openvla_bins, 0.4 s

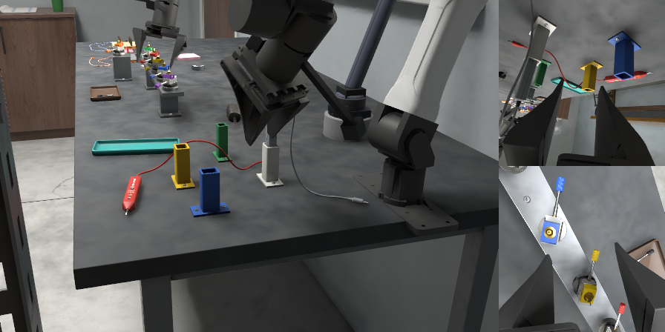R -226 -251 1244, -20 98 5, -98 -19 -10, 75. L 19 -45 738, -44 56 71, -70 28 -65, 42. Camera 348, 1 -93 -38

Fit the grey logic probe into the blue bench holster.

128 128 128 128 128 128 255 147 121 153 152 166 162 143
